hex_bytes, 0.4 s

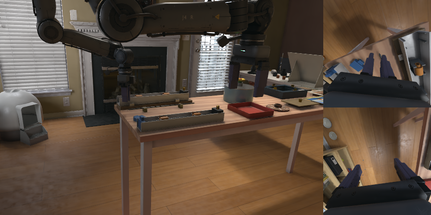R 248 147 670, 0 100 0, -40 0 92, 94. L -167 320 1134, 3 100 -6, 19 5 98, 22. Base. Camera 399, 1 30 95, 100 -3 0

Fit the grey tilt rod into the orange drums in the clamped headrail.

80080080080080080000064A8FF87D78F83B2E0C37800800800
